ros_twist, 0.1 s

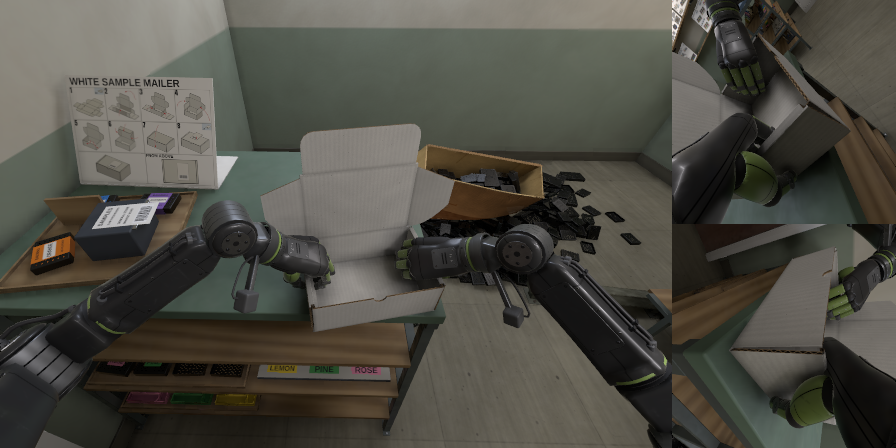R 507 -154 871, 61 9 -79, -14 99 0, 13, tips 15 33 124, 21 61 126, 4 60 125, -13 61 122, -28 63 109. L 457 64 878, 23 4 -97, -18 98 0, 11, tips 15 -35 122, 20 -61 124, 5 -61 123, -12 -61 120, -27 -64 109. Base. Head 1 42. Camera 101 4 1359, 74 1 -67, 2 -100 0

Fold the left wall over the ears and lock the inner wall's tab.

right_twist: {linear: {x: 0.000, y: 0.000, z: 0.000}, angular: {x: 0.00, y: 0.00, z: 0.00}}
right_gripper: {position: 0.000}
right_thumb: {thumb_x: 0.000, thumb_y: 0.000, thumb_z: 0.000}
right_index: {index_x: 0.000, index_y: 0.000, index_z: 0.000}
right_middle: {middle_x: 0.000, middle_y: 0.000, middle_z: 0.000}
right_ring: {ring_x: 0.000, ring_y: 0.000, ring_z: 0.000}
right_little: {little_x: 0.000, little_y: 0.000, little_z: 0.000}
left_twist: {linear: {x: 0.000, y: 0.004, z: -0.001}, angular: {x: 0.00, y: 0.00, z: 0.00}}
left_gripper: {position: 0.000}
left_thumb: {thumb_x: 0.000, thumb_y: 0.000, thumb_z: 0.000}
left_index: {index_x: 0.000, index_y: 0.000, index_z: 0.000}
left_middle: {middle_x: 0.000, middle_y: 0.000, middle_z: 0.000}
left_ring: {ring_x: 0.000, ring_y: 0.000, ring_z: 0.000}
left_little: {little_x: 0.000, little_y: 0.000, little_z: 0.000}
cmd_vel: {linear: {x: 0.000, y: 0.000}, angular: {z: 0.00}}
head: {pan: 0.00, tilt: 0.00}
